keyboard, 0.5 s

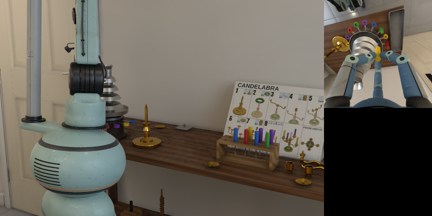R -346 317 2010, 3 100 4, -30 -3 95, 10, tips 0 -13 145, 11 6 145, -11 7 145. Base. Camera 626, 0 24 97, 100 0 0

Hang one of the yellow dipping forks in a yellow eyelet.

> a20 f80 w39 x10
